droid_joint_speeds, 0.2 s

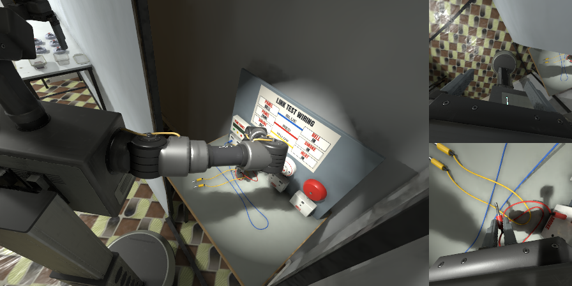R joints 66 73 -94 86 -60 0 28, 409 -568 954, 3 9 -100, 96 -28 0, 13. L joints 167 18 -119 104 -77 70 164, 356 168 1539, 0 0 -100, 0 -100 0, 110. Torso joints 921. Base. Camera -262 -444 1842, 69 3 -72, 13 -99 9

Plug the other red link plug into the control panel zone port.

[-0.14, -0.29, 0.33, 0.04, -0.05, -0.34, 2.14, 1.00, -0.01, -0.01, -0.01, -0.01, 0.00, 0.00, -0.01, 0.00, 0.000, 0.000, 0.000, 0.00]
